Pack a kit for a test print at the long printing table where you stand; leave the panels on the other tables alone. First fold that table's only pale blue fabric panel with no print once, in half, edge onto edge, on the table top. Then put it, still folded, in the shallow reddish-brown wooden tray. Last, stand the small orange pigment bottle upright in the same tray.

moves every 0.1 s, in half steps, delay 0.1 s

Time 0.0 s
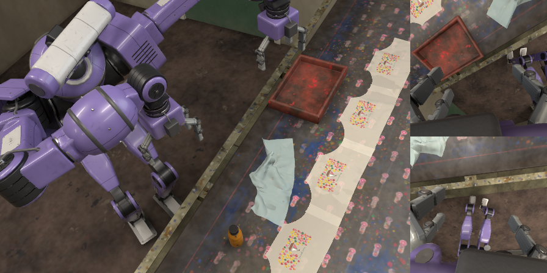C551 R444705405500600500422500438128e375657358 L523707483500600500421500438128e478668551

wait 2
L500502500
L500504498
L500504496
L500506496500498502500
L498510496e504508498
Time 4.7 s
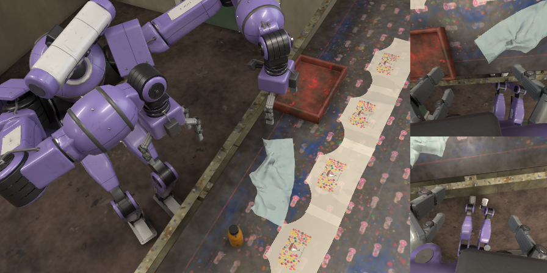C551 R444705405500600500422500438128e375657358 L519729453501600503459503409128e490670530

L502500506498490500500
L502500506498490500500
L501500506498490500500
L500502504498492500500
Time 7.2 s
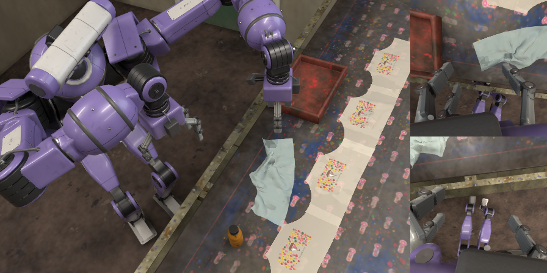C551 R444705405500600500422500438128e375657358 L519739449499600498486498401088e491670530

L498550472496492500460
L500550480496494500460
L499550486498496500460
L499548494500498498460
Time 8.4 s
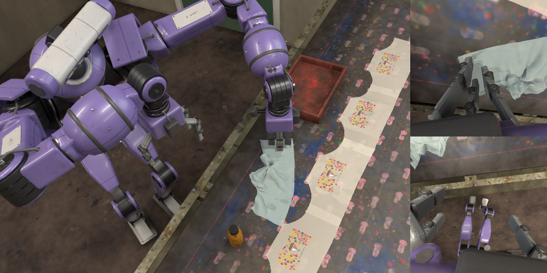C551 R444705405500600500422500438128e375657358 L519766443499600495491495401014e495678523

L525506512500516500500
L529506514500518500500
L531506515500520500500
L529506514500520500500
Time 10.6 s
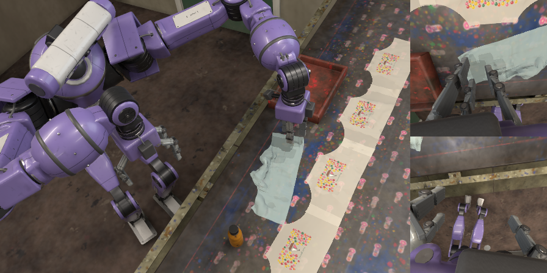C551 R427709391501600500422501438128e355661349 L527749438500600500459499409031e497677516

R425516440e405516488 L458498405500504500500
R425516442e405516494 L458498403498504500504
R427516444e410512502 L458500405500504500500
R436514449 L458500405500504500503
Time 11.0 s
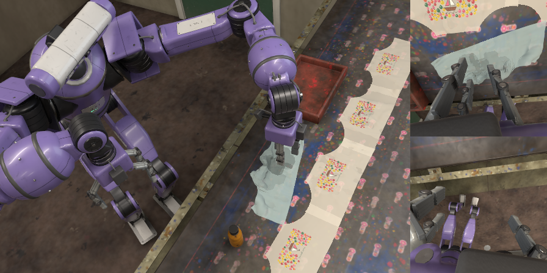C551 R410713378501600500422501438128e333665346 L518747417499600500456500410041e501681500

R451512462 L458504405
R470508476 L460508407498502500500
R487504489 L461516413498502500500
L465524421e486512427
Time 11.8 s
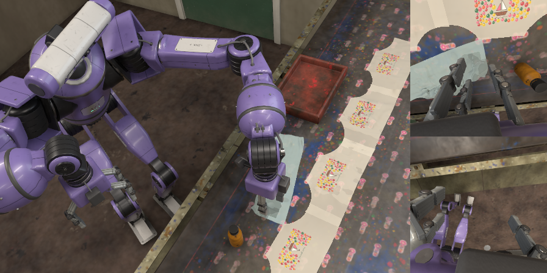C551 R399716369500600500422500438128e318666348 L503752383499600501454500411044e498688467

hold
L500500500
L502502500
L502510500500500498500
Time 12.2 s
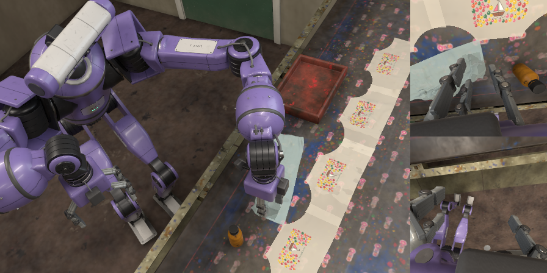C551 R399716369500600500422500438128e318666348 L503753382499600500454500411044e498688466

L500522500502500498500
L500536500502498498500
L502546498502496498500
L500544500
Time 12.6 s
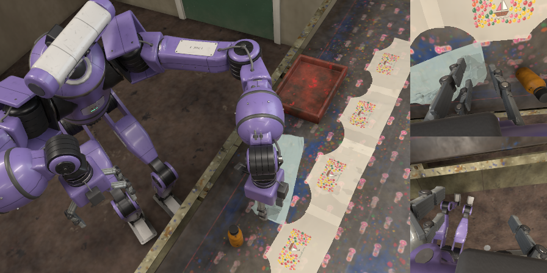C551 R399716369500600500422500438128e318666348 L503759382501600501455501411044e498690466

L500534500500498500500
L500524500
L500516500500500500496
L500508502
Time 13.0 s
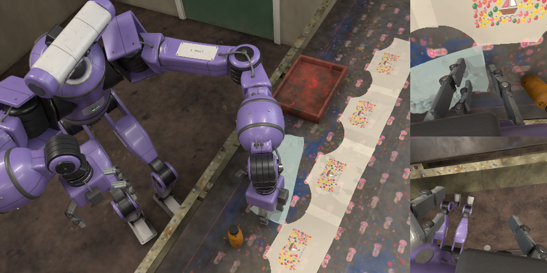C551 R399716369500600500422500438128e318666348 L503765382501600501456502410044e498694465

L500508502500500500491
L502508504
L502508504498500500488
L500508502
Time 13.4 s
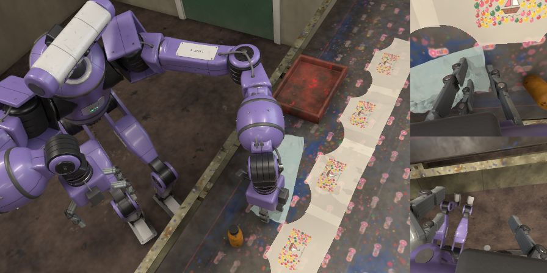C551 R399716369500600500422500438128e318666348 L503766383501600502456502410035e498694465

L500508500496500502492
L500508500494500502500
L500508500494500502494
L500508500496500502500
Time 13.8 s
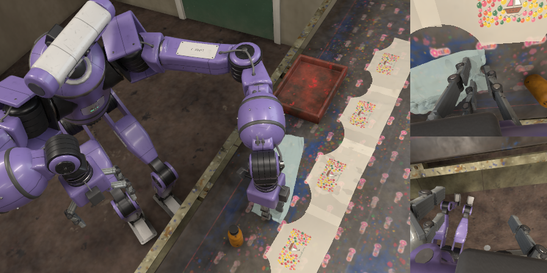C551 R399716369500600500422500438128e318667348 L504766384500600500456500410021e498694467

L500508500494500502495
L500508502
L500508502498500500496
L500510502
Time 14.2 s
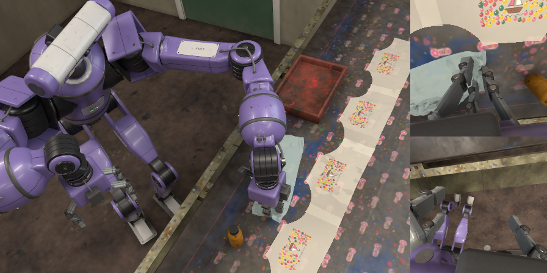C551 R399716369500600500422500438128e318666348 L504766384499600498456498410013e499695469

L500508502498500500495
L500510504
L500508504
hold
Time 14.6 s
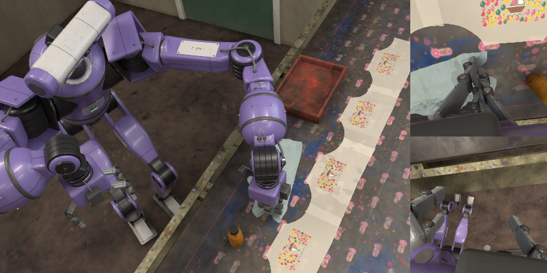C551 R399716369500600500422500438128e318667348 L504766385500600497456497410000e499695470

hold
hold
L503496508489500507500
L505484512477498514500
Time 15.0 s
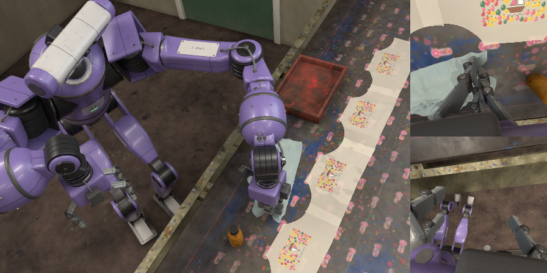C551 R399716369500600500422500438128e318666348 L504766385499600496456496410000e499695470

L507480511469498517500e514492571
L502484506465500517500e510494573
L500490504465500519500
L502490504465500519500
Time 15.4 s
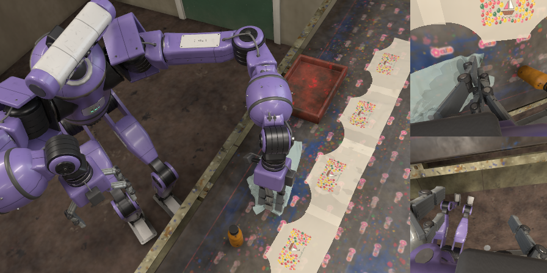C551 R399715369500600500422500438128e318667347 L505763387487595473459470414000e502694485

L502494506465500517500
L504492506465500517500
L502492506465500517500
L502492506465500517500
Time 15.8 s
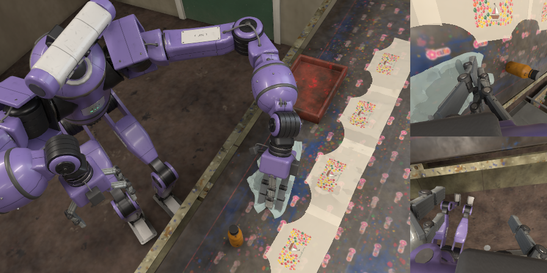C551 R399716369500600500422500438128e318667348 L506761388475583449464444425000e502696499

L502492506465500517500
L504494506465500517500
L504494504465500517500
L502492504465500517500
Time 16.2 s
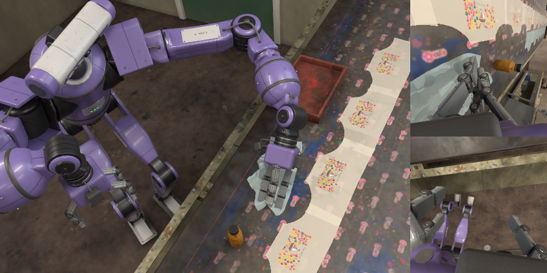C551 R399716369500600500422500438128e318667348 L506759389466563430473422443000e500701509

L502492504467500517500
L502494506471500514500
L500496504483500509500e489542515
hold
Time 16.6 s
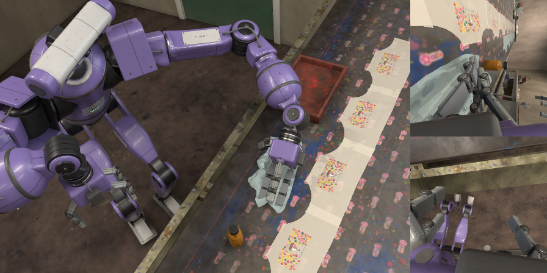C551 R399716369500600500422500438128e318667348 L507758390461542418482409462000e498710515

hold
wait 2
L500502500
L500502498502500498500
L495506492510500495500
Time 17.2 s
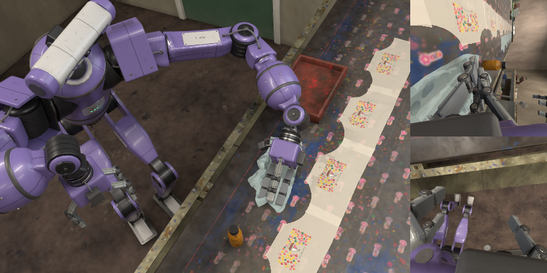C551 R399716369500600500422500438128e318667348 L507757390460541418483409463000e497713516

L493510487519500490500e507482483
L491512483525500488500e510476473
L490514481529500486500
L492512481529500486500
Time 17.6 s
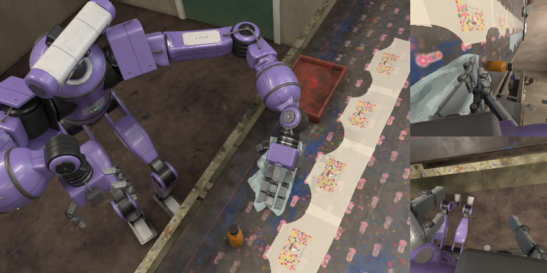C551 R399716369500600500422500438128e318667347 L505760388463553424478415452000e499710512

L493512483529500486500
L491514483529500486500
L490512481529500486500
L490512481527500488500
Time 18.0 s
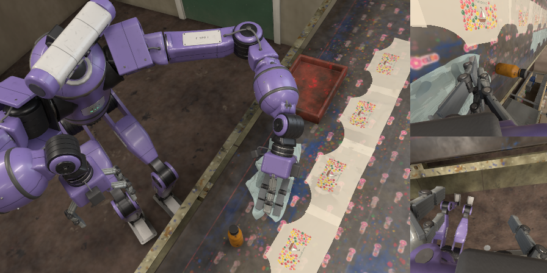C551 R399716369500600500422500438128e318667348 L504763384470572437469430435000e501704502

L493510485527500488526
L495502490527500486500
L498492494529500486540
L498490498529500486500
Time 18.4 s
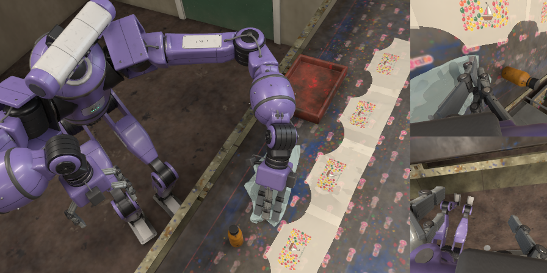C551 R399716369500600500422500438128e318667348 L502764380478586454463449423000e502701491

L500490500529500486540
L502488504529500486540
L502486506527500488536
L502486506521500490500
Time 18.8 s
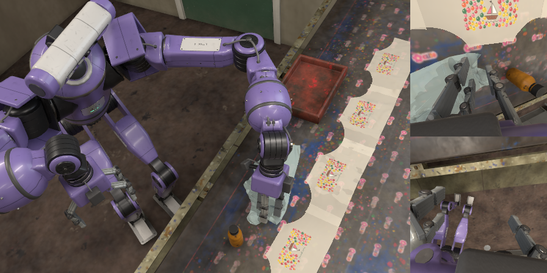C551 R399716369500600500422500438128e318667348 L502762380487596474459471414040e501697480

L502486506517500491500e495480470
L503482508519502490500
L505478508521500490500
L504480506517500491500
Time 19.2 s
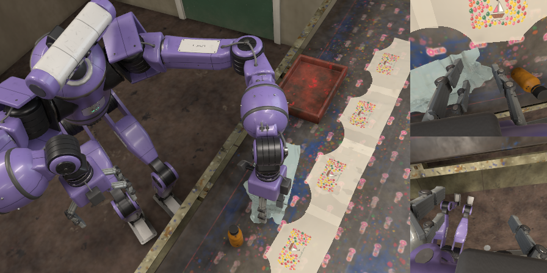C551 R399716369500600500422500438128e318667347 L503758382495599489457488411056e500693472

L502486506513500493500
L502492504508500497500
hold
hold
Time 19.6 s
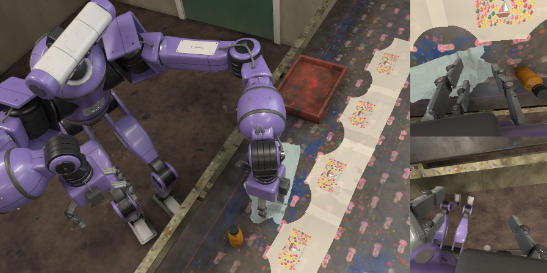C551 R399716369500600500422500438128e318667347 L504755383499600500457500410056e499691467

hold
L505494514498498500460
L511486531498496500460
L519480555496494502460
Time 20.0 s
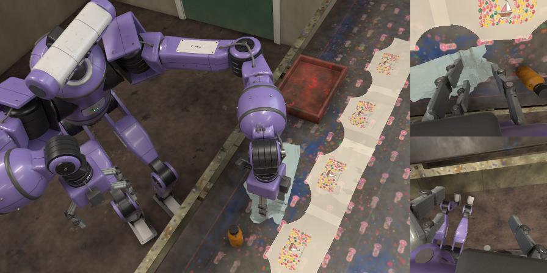C551 R399716369500600500422500438128e318667347 L504754385500600499458499409056e499691469

L526478574494492502500
L528486590494494502463
L522496598e505474604
L521504601500498502500
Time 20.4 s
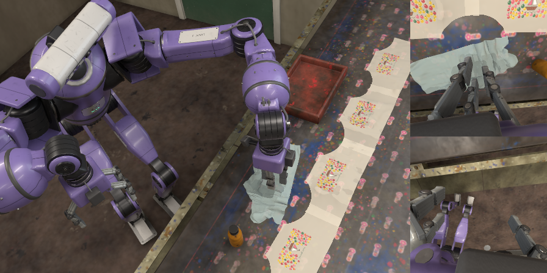C551 R399716369500600500422500438128e318667347 L509751402499600495462495408014e502687486

L521508601
L518516597
L518522589
L516534567
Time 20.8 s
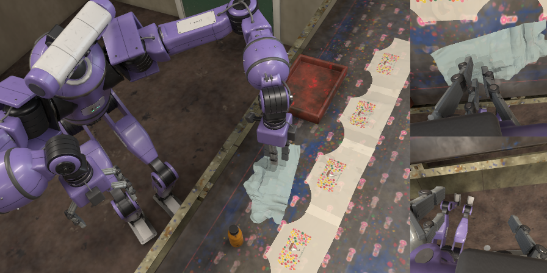C551 R399716369500600500422500438128e318667347 L513753424498600495462495407014e500682507

L514544543
L510546527
L507542517
L503532508
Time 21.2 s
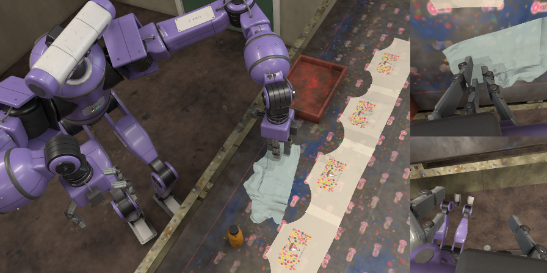C551 R399716369500600500422500438128e318667348 L516762433498600495462495407014e498681516

L500522504
L503512510
L507508517
L510506525
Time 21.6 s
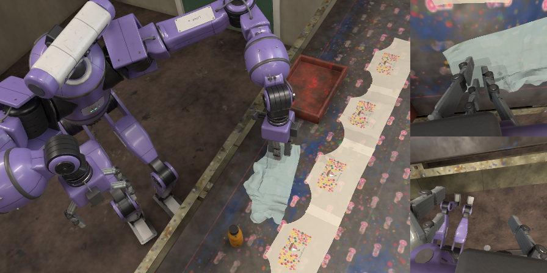C551 R398716369500600500422500438128e318667348 L517766435498600495462495408013e498682516

L512506529
L512504529
L510504529
L510504529
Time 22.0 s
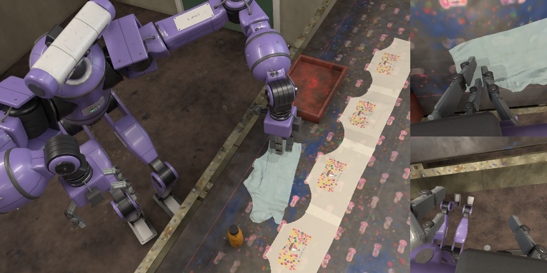C551 R399716369500600500422500438128e318667348 L519766440498600495462494408013e497680520

L512504529
L512504529
L512504529
L510504527
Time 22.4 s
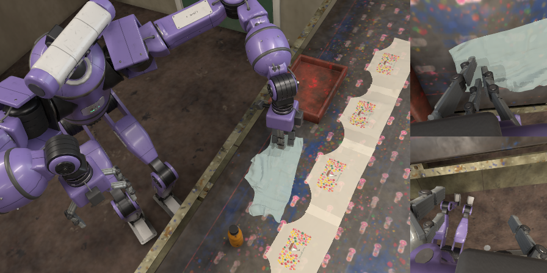C551 R399716369500600500422500438128e318667348 L521766445498600495462494408013e495678524

L510504525
L507504517
hold
hold
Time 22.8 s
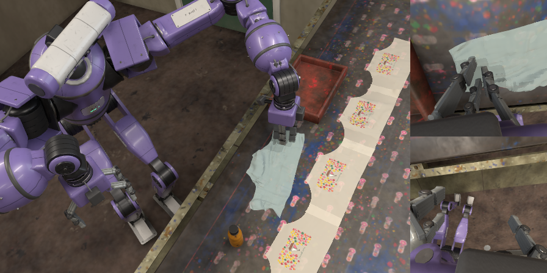C551 R399716369500600500422500438128e318667348 L523766449498600495462494408013e494677526

L500492504
L500474500502500500509
L494452480504502500500
L487438461508504497517
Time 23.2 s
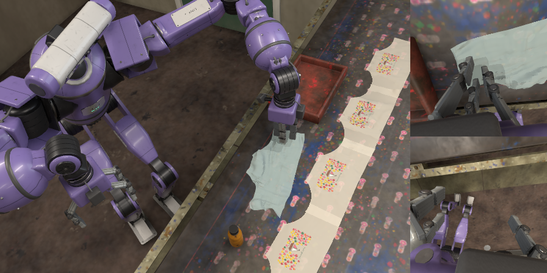C551 R399716369500600500422500438128e318667348 L523762449498600496462495407014e494676526

L479448436508504497500
L473466418504504498523e523516436
L470482408e524520424
L468490404500500500507
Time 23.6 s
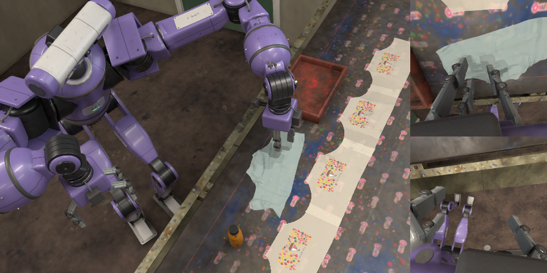C551 R399716369500600500422500438128e318667347 L518752434500600500459500409037e497678517

L466496405
L468496404500500500505
L468496404
L466500407
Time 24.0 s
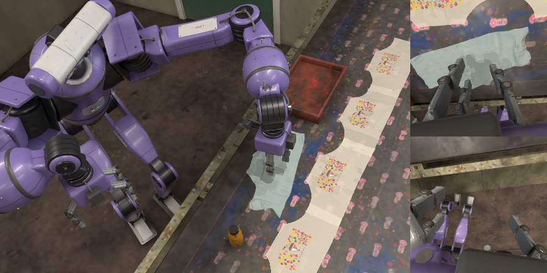C551 R399716369500600500422500438128e318667348 L511751413499600500460500408049e501685499

L468508410e497516414
L473516418
L481516439
L487512463
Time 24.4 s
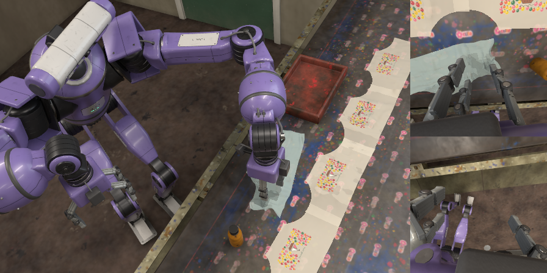C551 R399716369500600500422500438128e318667347 L504753394499600501460500408049e501689479

L495506484
hold
L500500500
hold
L500504500
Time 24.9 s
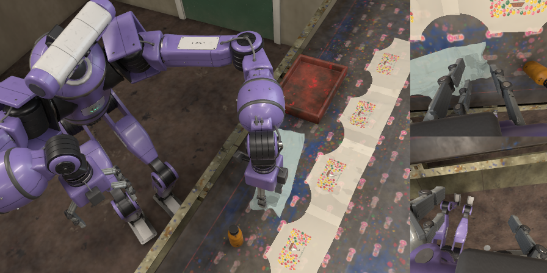C551 R399716369500600500422500438128e318667347 L503754390499600500460500408049e500691475

L500516498
L498530494502500498500
L497544490
L497548490502500498500
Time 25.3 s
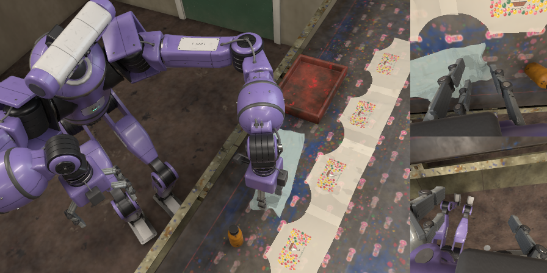C551 R399716369500600500422500438128e318667347 L503758390500600501460500409049e500692474

L500540496
L500526500500500500496
L500512502
L502508504500500500491
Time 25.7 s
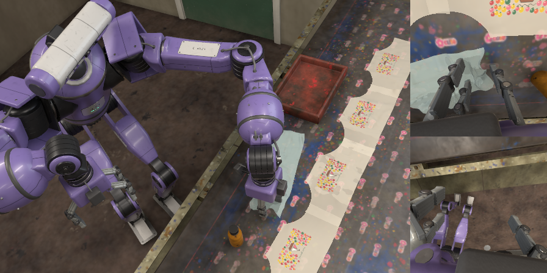C551 R399716369500600500422500438128e318667348 L503766388501600501460502409049e499696471

L502508506
L500508502498500500493
L500508502
L500508500496500502492
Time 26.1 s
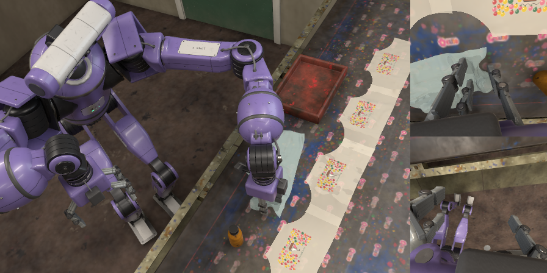C551 R399716369500600500422500438128e318667347 L503766390501600502460502408035e500696472

L500508502494500502500
L498508500494500502494
L498508500494500502500
L498508498494500502495
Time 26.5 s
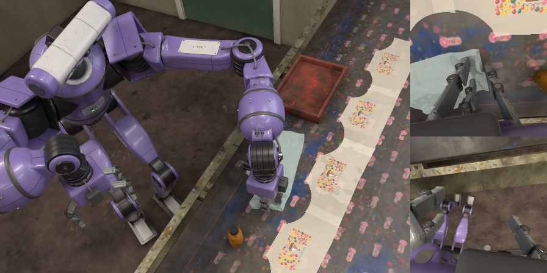C551 R399716369500600500422500438128e318667347 L504766391500600500460500408023e500696474

L500510500
L500508500496500502494
L500510502
L500508502498500500497
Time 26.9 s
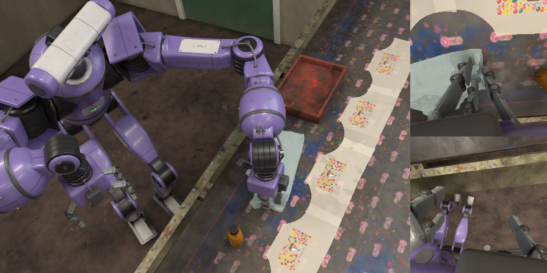C551 R399716369500600500422500438128e318667347 L504766391499600498460498408012e500696476

L500510502
L500510502498500500495
L500510504e501494508
L500508504
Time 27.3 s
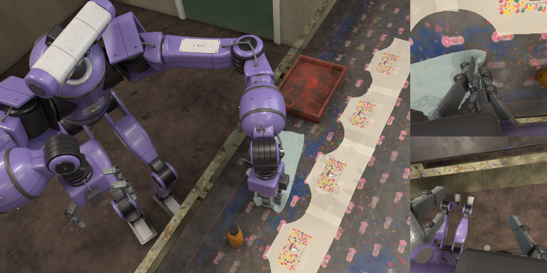C551 R399716369500600500422500438128e318667347 L504766392499600498460498408002e501696477

L500506502500500500500
hold
hold
hold
